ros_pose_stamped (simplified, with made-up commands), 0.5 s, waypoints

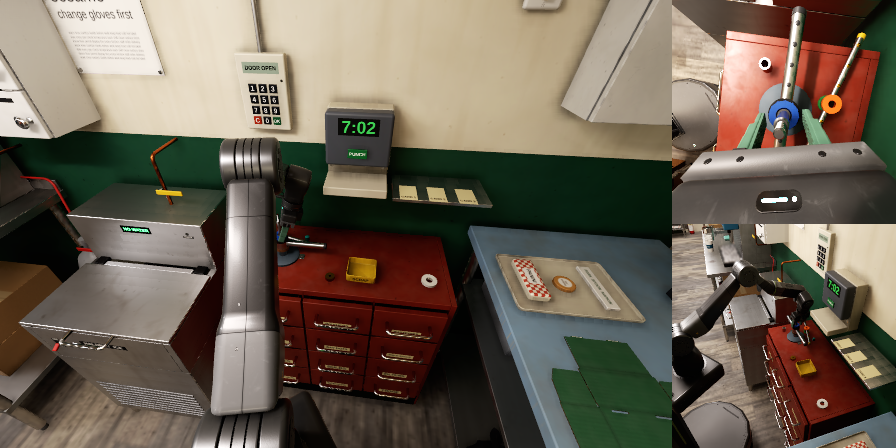R 669 -279 109, 14 31 -94, 91 -42 0, 52. Base. Camera -94 -46 756, 68 -40 -62, -51 -86 0
pose: {position: {x: 0.6688, y: -0.2786, z: 0.1089}, orientation: {x: -0.831, y: -0.529, z: -0.145, w: 0.093}}
gripper: {position: 0.0518}
base: {forward: 0.0000, left: 0.0000, turn_left: 0.000}

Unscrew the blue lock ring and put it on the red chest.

pose: {position: {x: 0.6692, y: -0.2783, z: 0.1084}, orientation: {x: -0.829, y: -0.532, z: -0.145, w: 0.094}}
gripper: {position: 0.0285}
base: {forward: -0.0002, left: 0.0001, turn_left: 0.000}
